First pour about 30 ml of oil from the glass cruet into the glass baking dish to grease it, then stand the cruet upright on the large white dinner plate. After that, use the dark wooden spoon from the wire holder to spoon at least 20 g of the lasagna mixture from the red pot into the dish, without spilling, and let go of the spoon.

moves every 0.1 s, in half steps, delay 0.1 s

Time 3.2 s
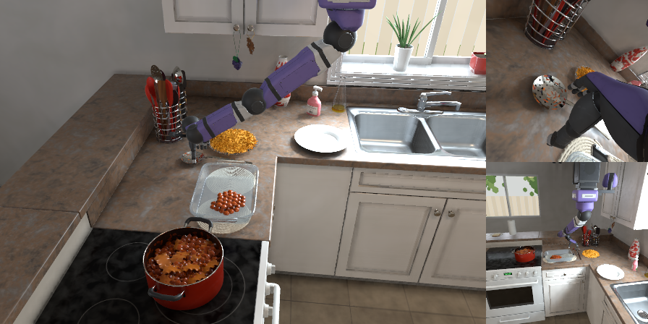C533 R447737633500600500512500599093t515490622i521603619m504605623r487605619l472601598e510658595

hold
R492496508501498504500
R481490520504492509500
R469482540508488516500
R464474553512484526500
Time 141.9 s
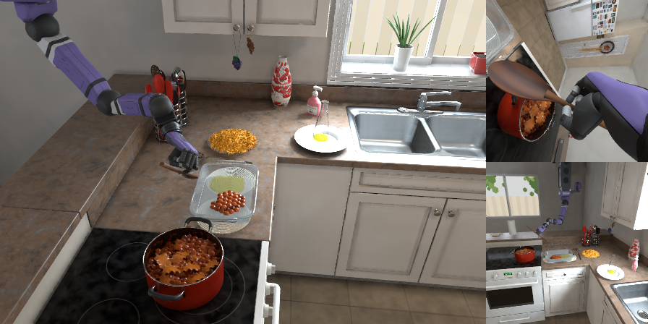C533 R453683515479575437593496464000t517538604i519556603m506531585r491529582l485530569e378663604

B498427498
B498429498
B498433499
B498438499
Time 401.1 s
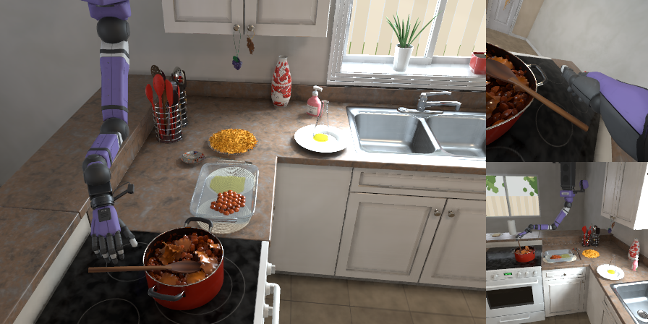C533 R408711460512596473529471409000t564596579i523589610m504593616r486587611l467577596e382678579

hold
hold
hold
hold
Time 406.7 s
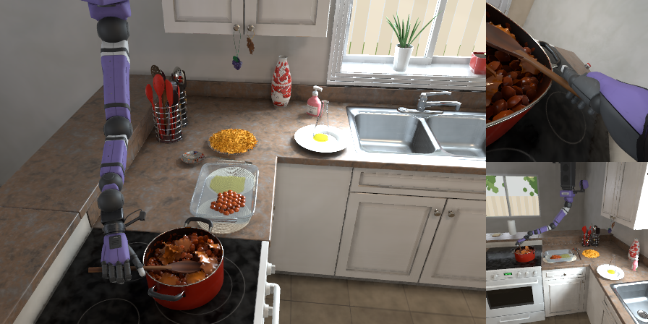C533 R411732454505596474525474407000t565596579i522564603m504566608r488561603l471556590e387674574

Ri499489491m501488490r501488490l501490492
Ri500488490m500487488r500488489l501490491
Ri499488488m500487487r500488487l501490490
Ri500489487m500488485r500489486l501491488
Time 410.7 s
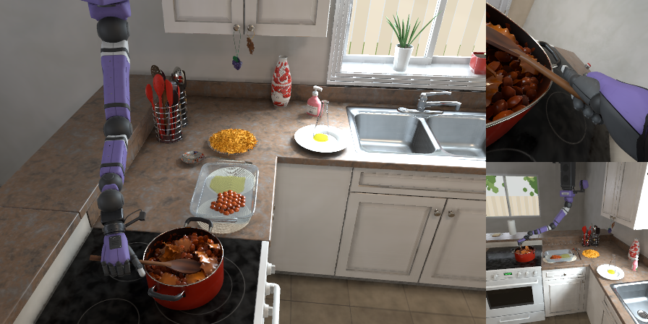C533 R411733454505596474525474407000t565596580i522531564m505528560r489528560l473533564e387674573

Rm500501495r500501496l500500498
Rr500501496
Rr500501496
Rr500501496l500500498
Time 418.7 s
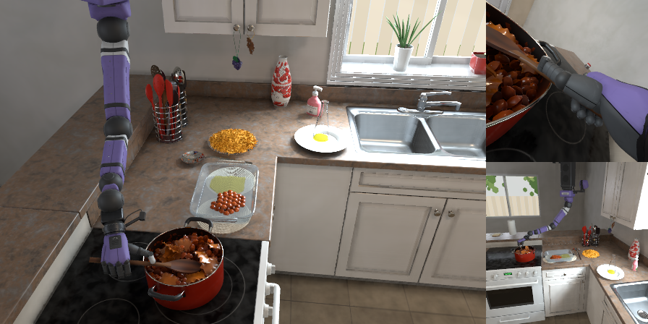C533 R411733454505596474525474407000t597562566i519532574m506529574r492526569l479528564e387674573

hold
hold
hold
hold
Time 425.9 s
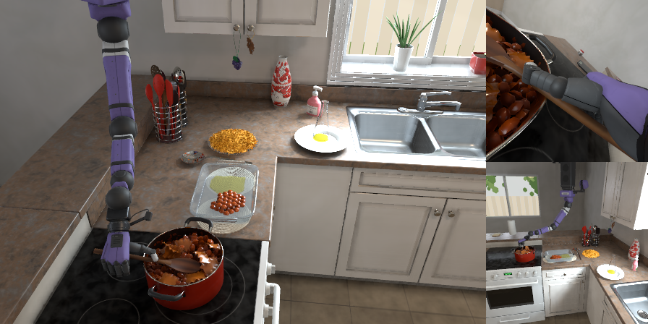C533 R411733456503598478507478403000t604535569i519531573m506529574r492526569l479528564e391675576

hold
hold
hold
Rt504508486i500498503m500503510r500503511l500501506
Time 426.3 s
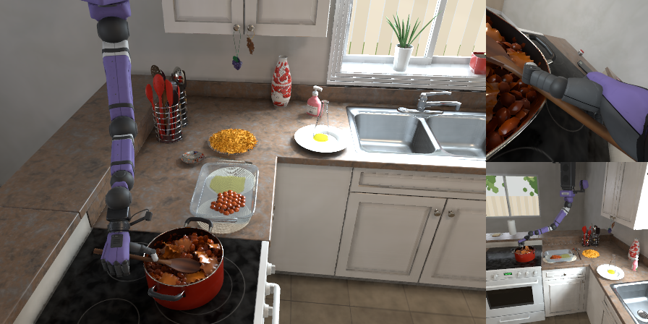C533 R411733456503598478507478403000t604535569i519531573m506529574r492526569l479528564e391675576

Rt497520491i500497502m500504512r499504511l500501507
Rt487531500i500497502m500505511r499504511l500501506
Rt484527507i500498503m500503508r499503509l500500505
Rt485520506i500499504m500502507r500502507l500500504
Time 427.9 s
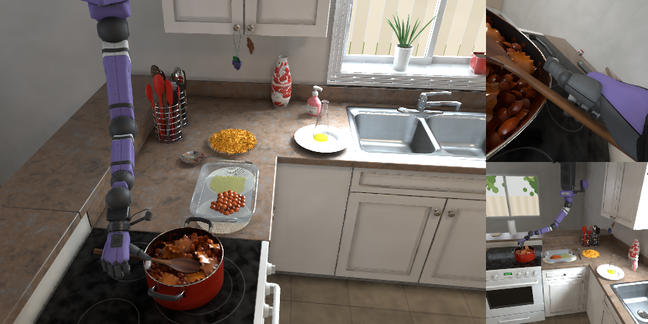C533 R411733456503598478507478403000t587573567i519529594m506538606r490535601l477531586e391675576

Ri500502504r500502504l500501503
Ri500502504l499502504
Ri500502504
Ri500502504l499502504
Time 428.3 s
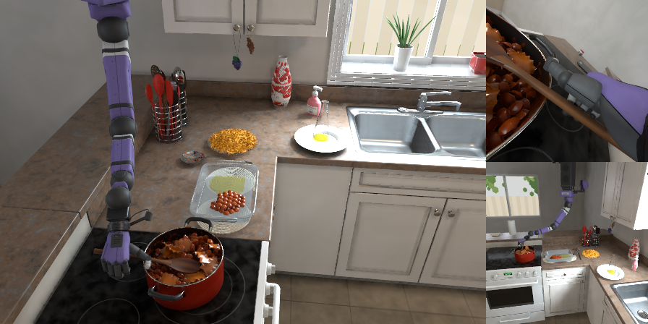C533 R411733456503598478507478403000t587573567i519531599m506540609r490538606l476533591e391675576

Ri500502504l499503503
Ri500502504l499503503
Ri500502504l498503503
Ri501502504
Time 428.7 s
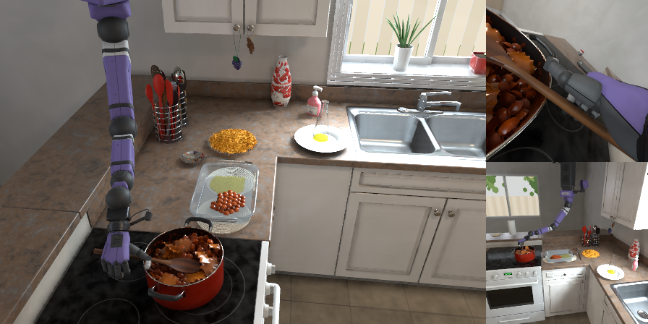C533 R411733456503598478507478403000t587573567i519534605m506540609r490538606l475536595e391675576

Ri501503504l499502502
Ri500504504l499501502
R500502506502500499500
R498502516505500497500l500501501
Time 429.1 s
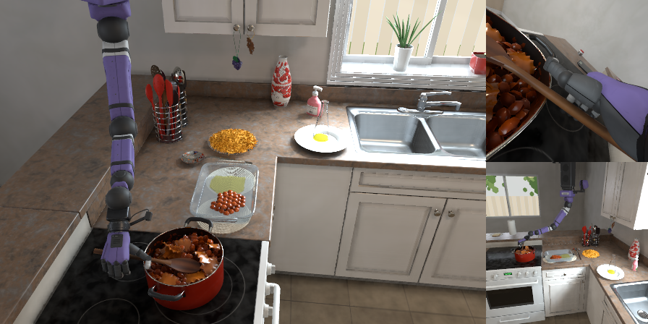C533 R411733456503598478507478403000t587573567i520537609m506540609r490538606l473538598e391675576

R499504522507498498500
R499502522507498496500
R499502520507498496500
R499504522505498495500
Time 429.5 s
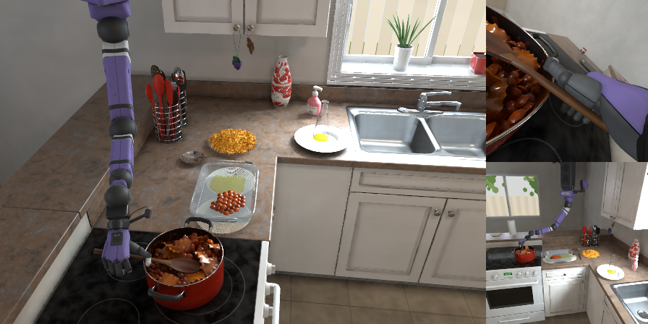C533 R411734460505598482507482402000t587573567i520539611m506540609r490538606l473540599e390677578

R500502518
R500502516
R498502516500500498500
R499502514500498498500
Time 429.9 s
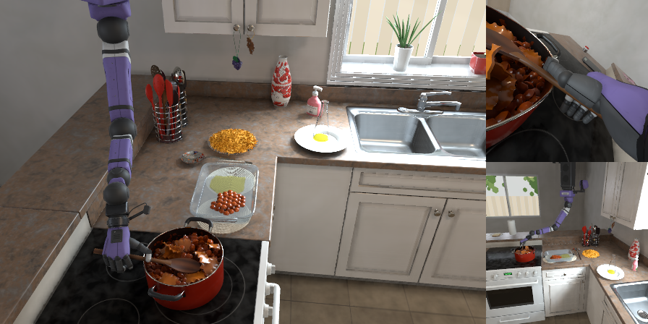C533 R410734464508599485508484402000t587573567i520539611m506540609r490538606l473540599e389680582

R498502510
R501500504
hold
hold
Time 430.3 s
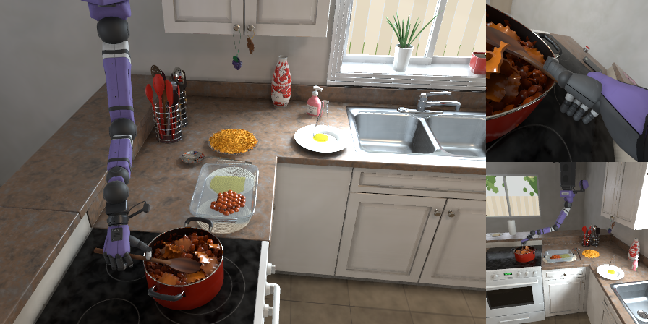C533 R410735466508598485508484402000t587573567i520539611m506540609r490538606l473540599e388681584

hold
hold
hold
hold
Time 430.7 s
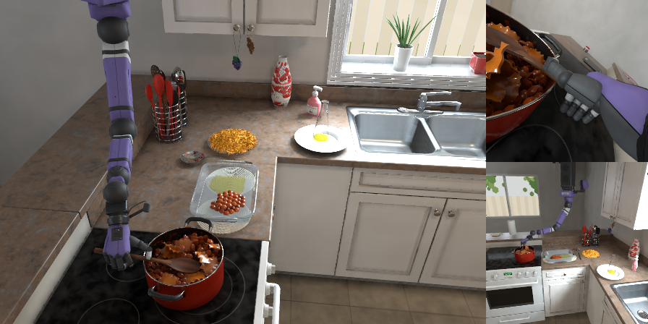C533 R410735466508598485508484402000t587573567i520539611m506540609r490538606l473540599e388681584

hold
hold
hold
hold
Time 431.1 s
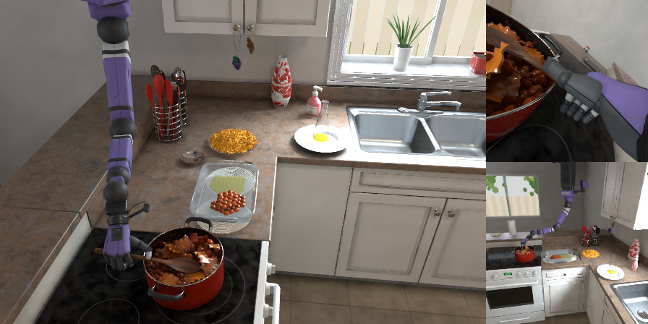C533 R410735466508598485508484402000t587573567i520539611m506540609r490538606l473540599e388681584

hold
hold
Rt507493499i499498497m500498497r500497497l501497497
Rt509491495i500500498m500491490r501490490l502495496
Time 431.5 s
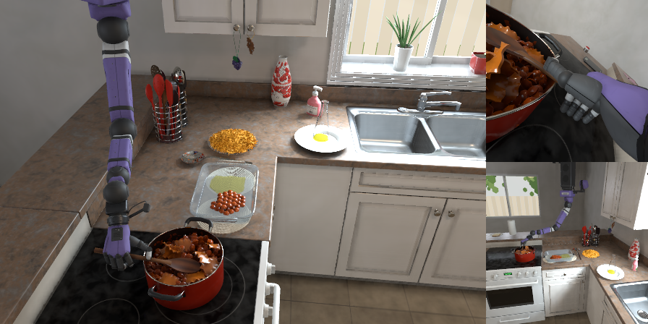C533 R410735466508598485508484402000t587573567i520539611m506540609r490538606l473540599e388681584

Rt509490495m500490489r501490490l502494495
Rt500501499i500499498m500491489r501491489l502495495
Rt489512504i500498497m500495491r501494491l502496496
Rt484516505i500498497m500497493r501497493l501497496
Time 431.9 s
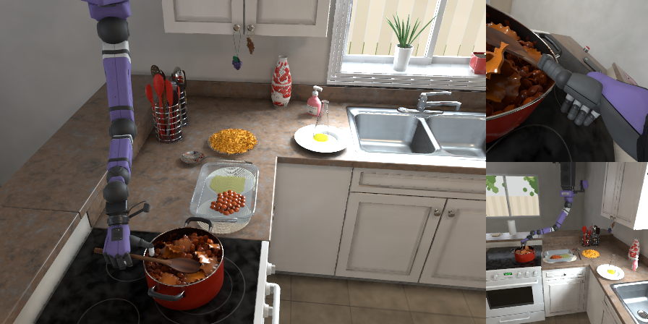C533 R410735466508598485508484402000t596564562i519538609m506530598r491527595l475533594e388681584

Ri500498497m500499494r501498494l501498496
Rt490507502i500498496m500499495r500499495
Rt487506501i500498496m500500495r500499495l501499497
Rt486505500i500498496m500500495r500500495l501498496
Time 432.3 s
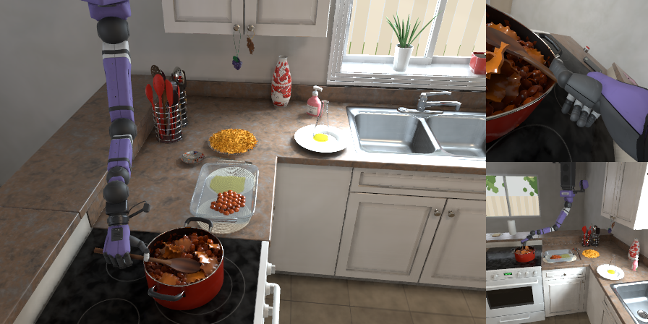C533 R410735466508598485508484402000t580580568i519535604m506527589r492524586l477530589e388681584

Rt487504499i500498496m500500495r500500495
Rt490502499i500498496m500500495r500500495l501499496
Ri500498496m500501495r500501495l500499496
Ri500499496m500501495r500501495
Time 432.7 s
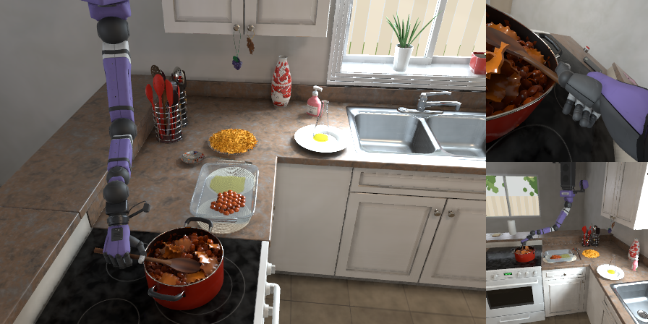C533 R410735466508598485508484402000t564585567i519533599m506527583r492523580l478528584e388681584

Ri500499496m500501495r500501495l500499496
Ri500499496m500501495r500501495l501499496
Ri500499496m500501496r500501495l501499496
Ri500499496r500501495l501500496
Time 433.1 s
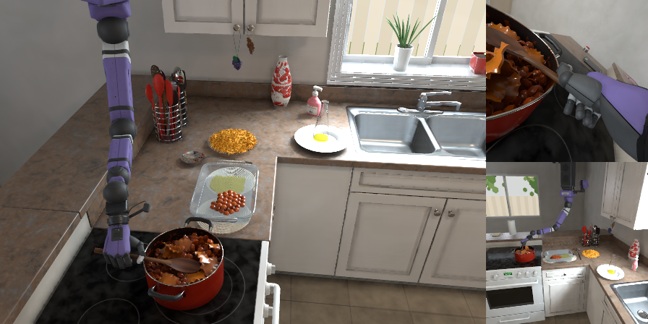C533 R410735466508598485508484402000t561586567i519531594m506528576r492525573l478527579e388681584

Ri500499496l500500496
Ri500500496l500500496
Ri500500496l500500496
Ri500500496l500500496
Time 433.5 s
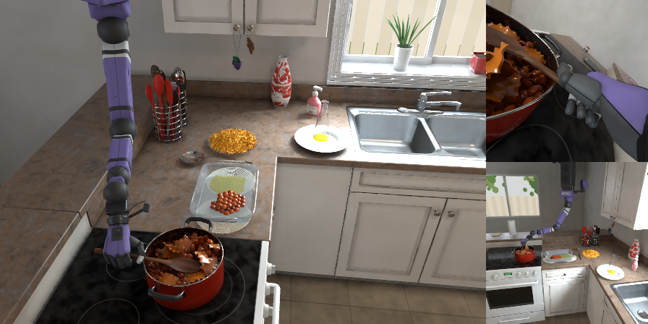C533 R410735466508598485508484402000t561586567i519530589m506529574r492526569l479527575e388681584

Ri500500495l500500496
Ri500500495l500501496
Ri500500495l500501496
Ri500500495l500501496
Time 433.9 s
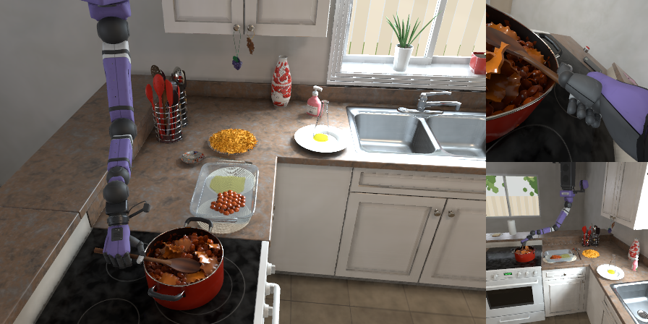C533 R410735466508598485508484402000t561586567i519530583m506529574r492526569l479527570e388681584

Ri500501495l500501497
Ri500501496
Ri500501496l500500499
hold
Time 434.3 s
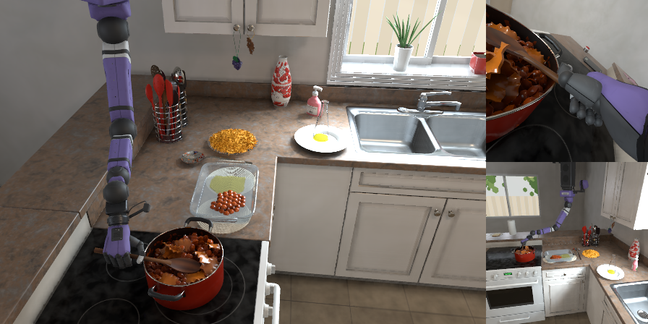C533 R410735466508598485508484402000t561586567i519531576m506529574r492526569l479528565e388681584

hold
Ri499501498
Ri499501497
hold
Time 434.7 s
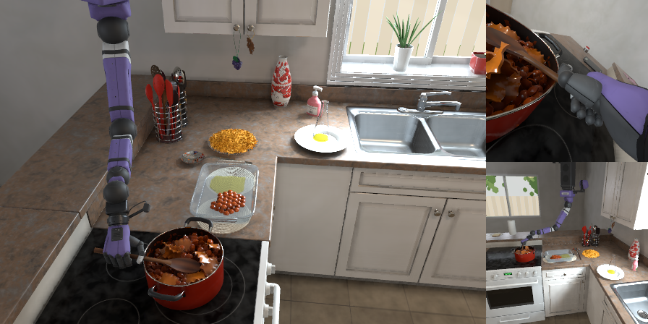C533 R410735466508598485508484402000t561586567i519532574m506529574r492526569l479528564e388681584

Ri500500499
Ri501499501
Ri501498503
R500500500500500498500i501498503
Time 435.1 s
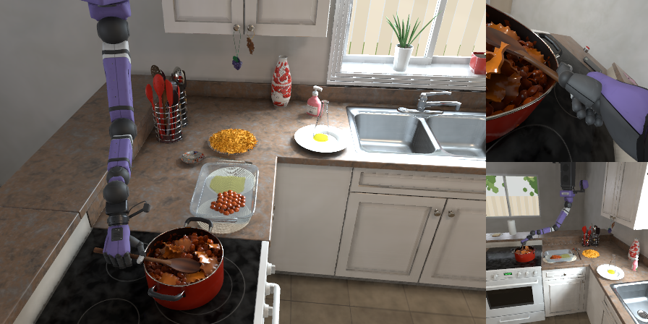C533 R410735466508598485508484402000t561586567i519532572m506529574r492526569l479528564e388681584

R502498500501500496500i501498504
R502498500500500494500i500500502
R502498500500500494500i499501500
R500500500500500494500i499502498
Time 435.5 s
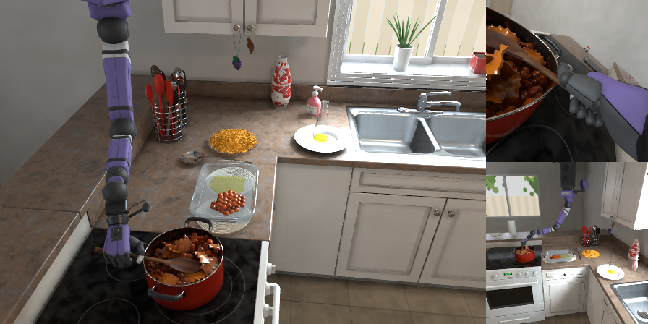C533 R411734466511598485508484402000t561586567i520530576m506529574r492526569l479528564e387681584

R502498500500498494500i499502496
R502498500499498496500i500502496
R500498500499500496500i500501495
R502498500500500494500i500500497
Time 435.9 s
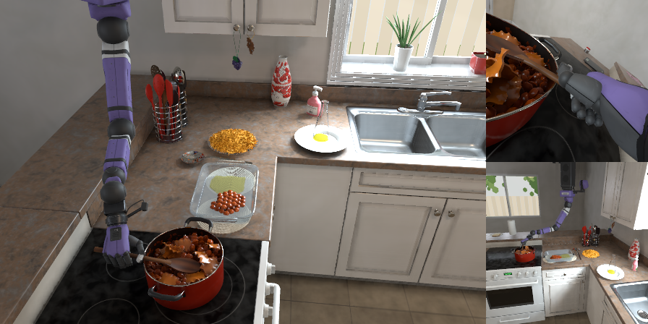C533 R411734467515598485508483402000t561586567i519532573m506529574r492526569l479528564e386681584

Ri500499499
Ri500498503
Ri501498504
Ri501498504
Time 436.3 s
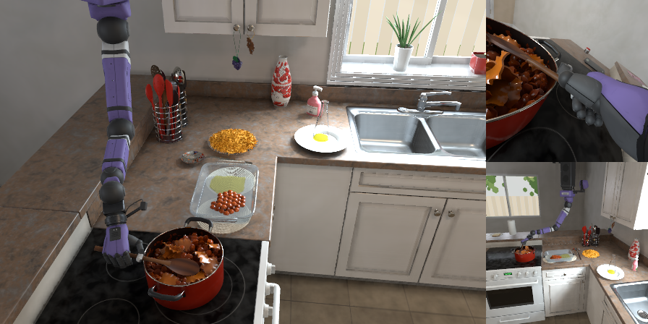C533 R411734467517597485508483402000t561586567i519532571m506529574r492526569l479528564e386681584

Ri501499504
Ri500501503
Ri499501499
Rt499498504i499501497
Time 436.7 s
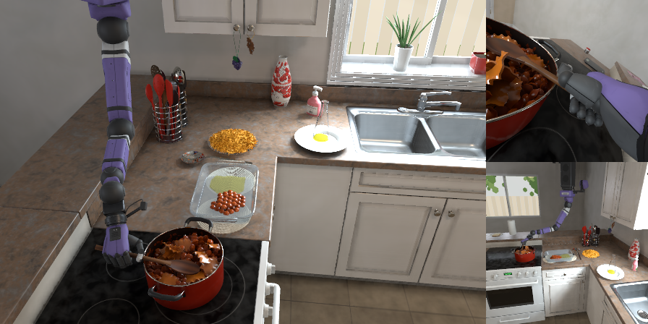C533 R411734467517597485508483402000t561586567i520530577m506529574r492526569l479528564e386681584

Ri499501496
Ri500501496
Ri500501496
hold
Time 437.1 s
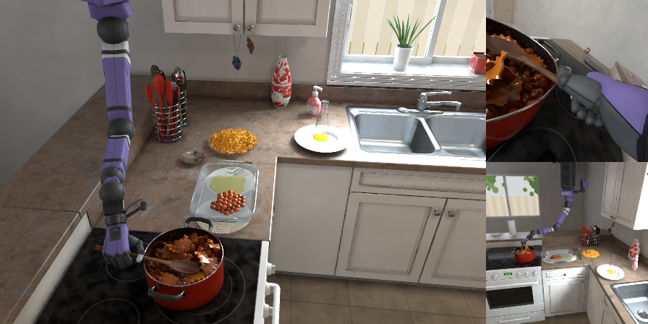C533 R411734467517597485508483402000t560584571i519532573m506529574r492526569l479528564e386681584

Ri500500499
Ri500499502
Ri500499504
Ri500499505
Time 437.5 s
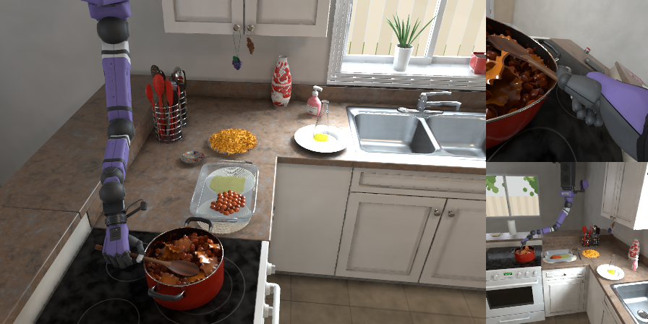C533 R411734467517597485508483402000t560584571i519532572m506529574r492526569l479528564e386681584

Ri500499505
hold
Ri501500499
Ri501501495
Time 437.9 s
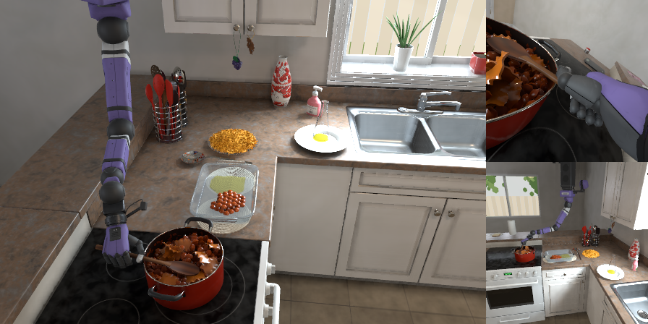C533 R411734467517597485508483402000t560584571i519531578m506529574r492526569l479528564e386681584

hold
Ri499501495
hold
Ri498501499
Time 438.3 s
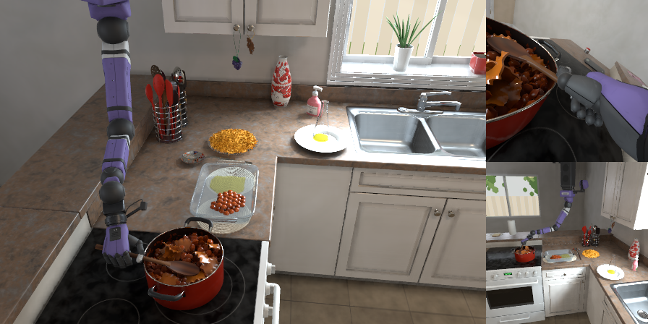C533 R411734467517597485508483402000t560584571i520532573m506529574r492526569l479528564e386681584

Ri499500501
Ri499499503
Ri501499505
Ri502499505
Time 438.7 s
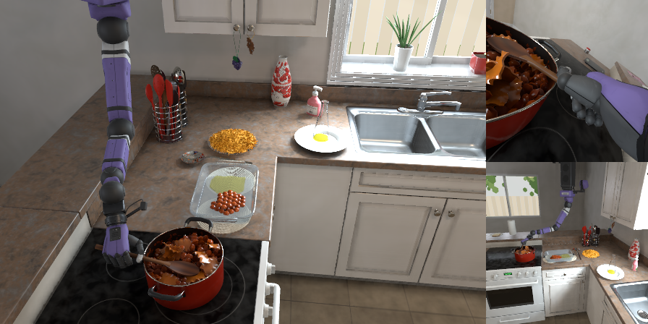C533 R411734467517597485508483402000t560584571i518532572m506529574r492526569l479528564e386681584

Ri501500501
Ri500500497
Ri500501495
Ri499501495
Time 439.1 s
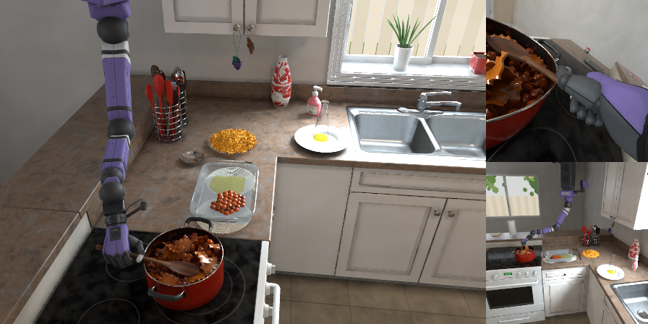C533 R411734467517597485508483402000t560584571i519531575m506529574r492526569l479528564e386681584

Ri499501495
Ri499501498
Ri500500501
Ri501499505
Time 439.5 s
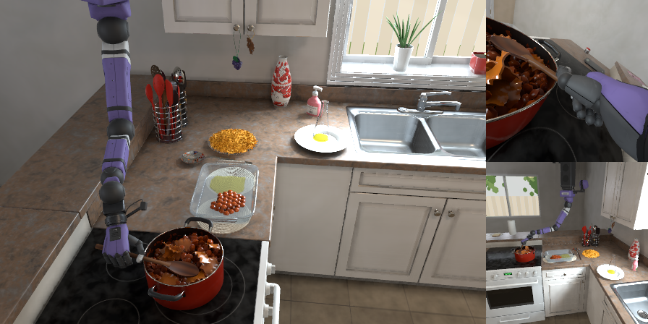C533 R411734467517597485508483402000t560584571i518532570m506529574r492526569l479528564e386681584

Ri502499505
Ri502499505
Ri501499503
Ri499500499
